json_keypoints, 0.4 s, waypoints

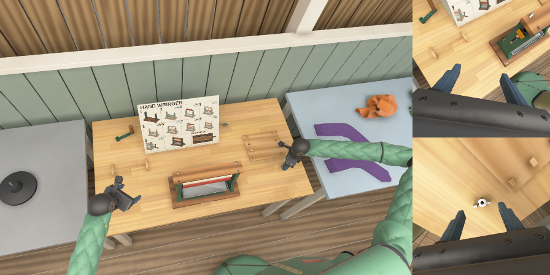R 627 -283 60, 0 0 -100, 78 -63 0, 66. L 602 543 274, 38 -42 -83, -74 -67 0, 78. Base. Camera 222 437 1462, 42 -21 -89, -27 -96 10
{"right": {"points": [626.9, -282.4, 179.8, 593.1, -255.7, 59.9, 659.9, -309.4, 59.7]}, "left": {"points": [556.3, 592.6, 373.5, 565.7, 509.7, 274.3, 638.5, 575.6, 274.7]}, "base": [0.0, 0.0, 0.000]}

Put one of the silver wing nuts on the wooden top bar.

{"right": {"points": [627.4, -284.5, 136.9, 592.4, -259.5, 17.0, 661.4, -310.2, 16.8]}, "left": {"points": [556.4, 591.7, 373.6, 565.7, 508.8, 274.4, 638.6, 574.7, 274.8]}}
